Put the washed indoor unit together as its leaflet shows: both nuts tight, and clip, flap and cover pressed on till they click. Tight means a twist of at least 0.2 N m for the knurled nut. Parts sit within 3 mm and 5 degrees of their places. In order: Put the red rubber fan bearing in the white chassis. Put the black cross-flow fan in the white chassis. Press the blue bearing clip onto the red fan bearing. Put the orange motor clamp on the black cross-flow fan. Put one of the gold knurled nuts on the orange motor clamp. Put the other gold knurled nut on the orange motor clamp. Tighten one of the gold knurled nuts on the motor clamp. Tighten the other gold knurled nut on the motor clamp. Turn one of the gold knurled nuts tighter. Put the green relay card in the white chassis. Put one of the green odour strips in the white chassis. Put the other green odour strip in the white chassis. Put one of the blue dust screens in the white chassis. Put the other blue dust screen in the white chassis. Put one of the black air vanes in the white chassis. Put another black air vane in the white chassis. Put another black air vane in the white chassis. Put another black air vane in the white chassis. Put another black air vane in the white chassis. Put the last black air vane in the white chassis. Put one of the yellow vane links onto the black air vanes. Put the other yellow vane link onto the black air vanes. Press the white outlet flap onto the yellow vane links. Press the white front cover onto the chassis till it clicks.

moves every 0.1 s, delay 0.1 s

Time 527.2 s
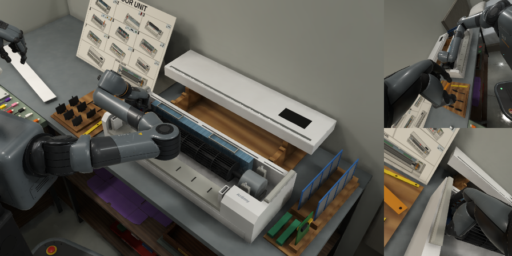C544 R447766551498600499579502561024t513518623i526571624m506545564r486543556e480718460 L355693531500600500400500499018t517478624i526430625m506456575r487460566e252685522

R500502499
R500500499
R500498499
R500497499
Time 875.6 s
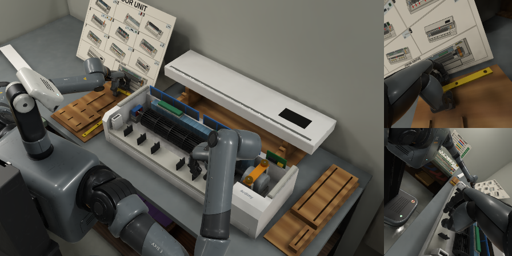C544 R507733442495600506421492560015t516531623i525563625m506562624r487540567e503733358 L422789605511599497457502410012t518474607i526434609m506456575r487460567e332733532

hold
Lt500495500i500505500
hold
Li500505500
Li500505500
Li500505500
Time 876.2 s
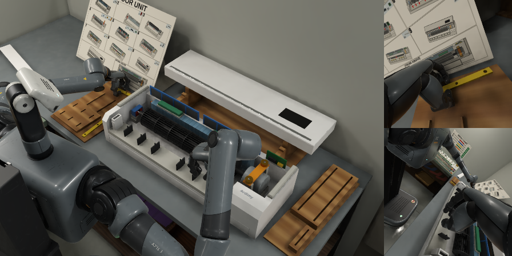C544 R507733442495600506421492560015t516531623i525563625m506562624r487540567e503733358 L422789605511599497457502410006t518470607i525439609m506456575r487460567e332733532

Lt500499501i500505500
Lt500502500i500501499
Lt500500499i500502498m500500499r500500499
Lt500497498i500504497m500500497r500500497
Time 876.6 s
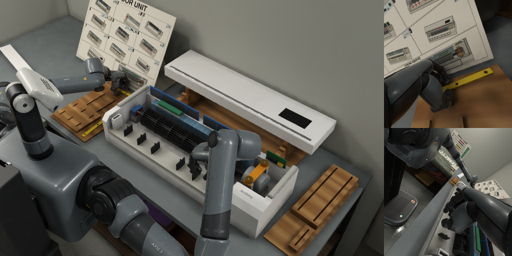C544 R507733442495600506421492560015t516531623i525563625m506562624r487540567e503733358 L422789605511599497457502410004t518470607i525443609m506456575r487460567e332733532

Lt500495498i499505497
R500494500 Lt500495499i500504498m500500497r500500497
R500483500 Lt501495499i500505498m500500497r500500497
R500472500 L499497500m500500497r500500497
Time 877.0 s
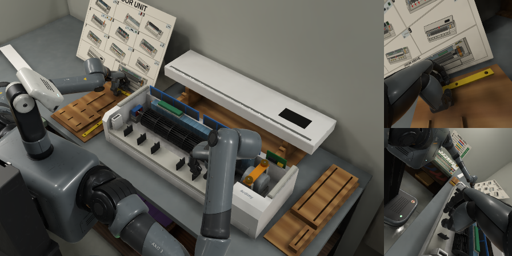C544 R507731442495600506421492560015t516531623i525563625m506562624r487540567e503733359 L422789605511599497457502410002t517469606i525444608m506456571r487460563e332733532

R500462501 L499491500t501494499i500506498m500500497r500500497
R500456501e512474508 L500481500m500500497r500500497
R500454500e511470509 L501471500
R500455500e510470510 L500462499t501494498i500507497m500500497r500499497
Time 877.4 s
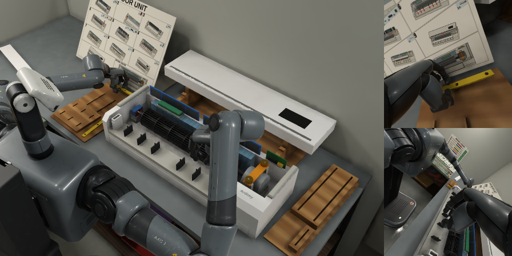C544 R507714442495600506421493560015t516531623i525563625m506562624r487540567e508724362 L422784605511599497457502410002t517468607i525444609m506456568r487460560e331732532

R500455500e508469510 L500451500e498491501
R500459500e505471509 L500446499e499476504
R500466500 L500445499m500499498r500499499e498467504
R500478499 L502445495500501500500
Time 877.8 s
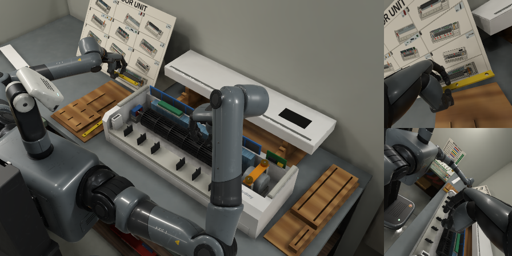C544 R507695442495600506421492560015t516531623i525563625m506562624r487540567e511711367 L422762605511599497457502410002t517468607i525444610m506456565r487459557e330724533

R500490499 L506448488
R501497500 L512453480
L519463469
R500500500 L525477460499501500500
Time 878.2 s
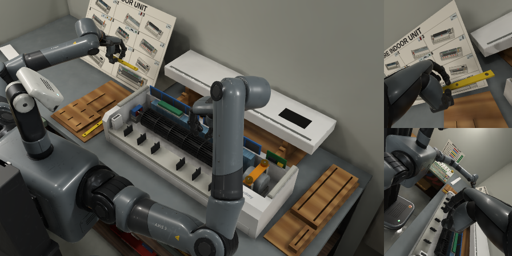C544 R507690442495600506421492560015t516531623i525563625m506562624r487540567e512706368 L425741598511599497456502410002t517468607i525444610m506455564r487458557e331715534

L527491455
L528501454500501501500
L527506454500501501500e512503504
L528508453e513503504
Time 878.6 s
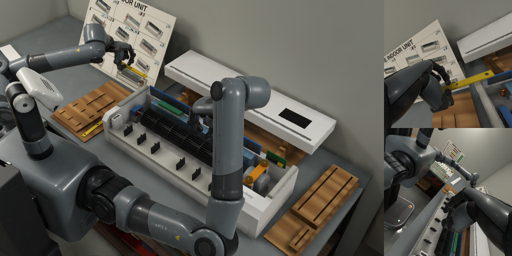C544 R507690442495600506421492560015t516531623i525563625m506562624r487540567e512706368 L437738578511599497455502411002t517468607i525444610m506455564r487458557e335714536

L528508453e517503505
L528508454500501500500
L528508454
L528508453499501500500
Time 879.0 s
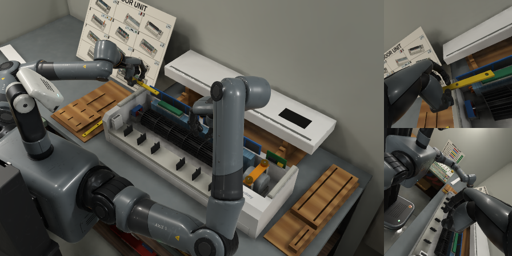C544 R507690442495600506421492560015t516531623i525563625m506562624r487540567e512706368 L449741558511599497454502411002t517468607i525444610m506455564r487458557e342716538

L528508453
L528508453500501500500
L528508454500501500500
L528508454e540503498
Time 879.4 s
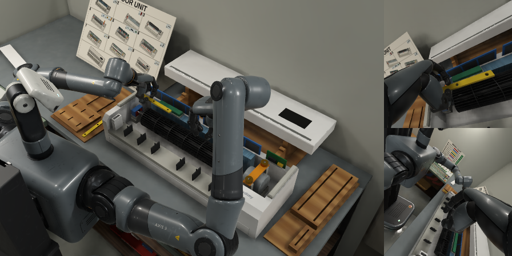C544 R507690442495600506421492560015t516531623i525563625m506562624r487540567e512706368 L462744537511599497453502412002t517468607i525444610m506455564r487458557e357719539

L528508453500501500500e541500496
L528508453e543499493
L528508453
L528507453499501500500
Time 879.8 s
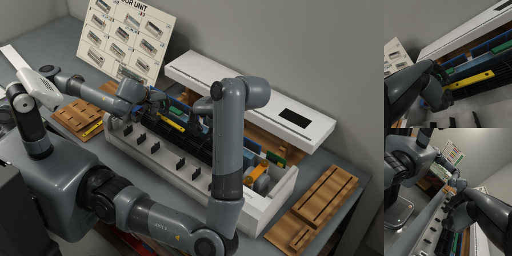C544 R507690442495600506421492560015t516531623i525563625m506562624r487540567e512706368 L474748516511599497453502412002t517468607i525444610m506455564r487458557e375720538

L528507453
L528508454500501500500
L528508454
L527508453500501499500e539493475
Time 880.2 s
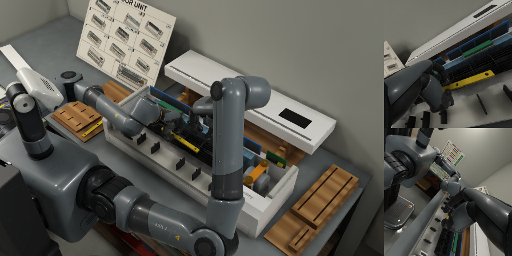C544 R507690442495600506421492560015t516531623i525563625m506562624r487540567e512706368 L486751495510599496452501412002t517468607i525444610m506455564r487458557e394721530

L527507454e537480474
L522507462e530474477
L515508474e518477484
L508507486e510484491
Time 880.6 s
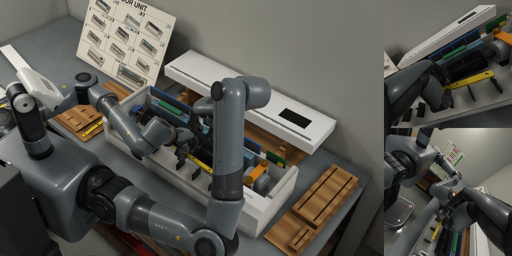C544 R507690442495600506421492560015t516531623i525563625m506562624r487540567e512706368 L497755477510599496451502413002t517468607i525444610m506455564r487458557e410714519

Re499499499 L503504496e503489497
L500502500e499492501
hold
hold
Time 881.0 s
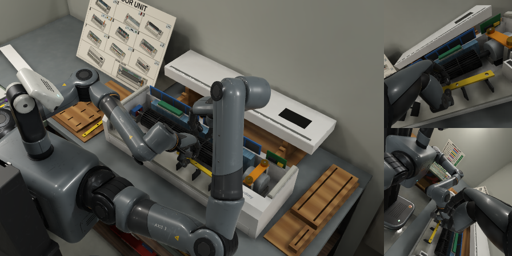C544 R507691442495600506421492560015t516531623i525563625m506562624r487540567e512706368 L498757475511599496451502413002t517468607i525444610m506455564r487458557e412708516

hold
hold
hold
L500504499501499500500
L500508497501498499500
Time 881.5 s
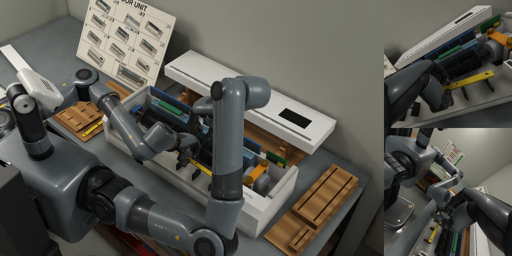C544 R507690442495600506421492560015t516531623i525563625m506562624r487540567e512706368 L498757475511599496451502413002t517468607i525444610m506455564r487458557e412708516

L499508497501497498500
L499508498501497499500
L500506500
L500504501
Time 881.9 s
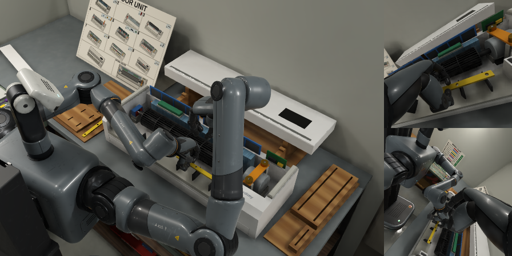C544 R507690442495600506421492560015t516531623i525563625m506562624r487540567e512706368 L498760474512599498454504411002t517468607i525444610m506455564r487458557e414710515

L500503502
L500502502
L500502502
L500503501
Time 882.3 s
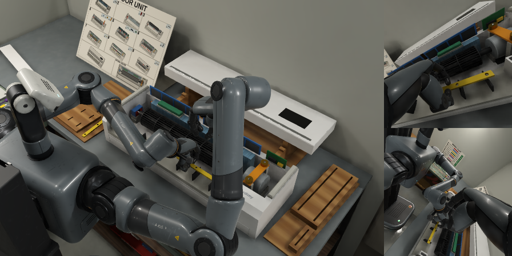C544 R507690442495600506421492560015t516531623i525563625m506562624r487540567e512706368 L498762474512599498454504411002t517468607i525444610m506455564r487458557e414710515

L500503500
L500503500
L500504500
L500505499
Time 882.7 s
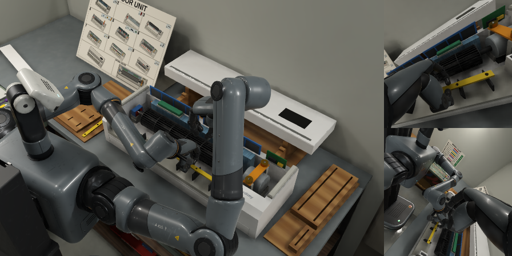C544 R507690442495600506421492560015t516531623i525563625m506562624r487540567e512706368 L498763475512599498455504411002t517468607i525444610m506455564r487458557e413711515

L500504499
hold
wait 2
Lt501497499i500504498
Lt499500500i500501500
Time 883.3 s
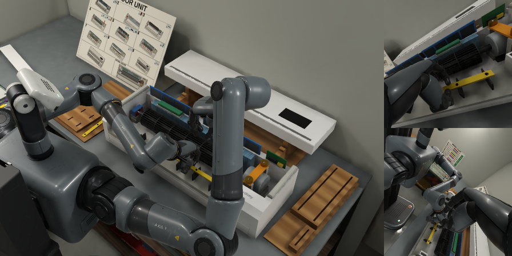C544 R507690442495600506421492560015t516531623i525563625m506562624r487540567e512706368 L499765474512599498455504411002t517468607i525444610m506455564r487458557e414712515

Lt500501500i500499500
Lt500502500i500498500
Lt500503500i500497500
Lt500503500i500497500
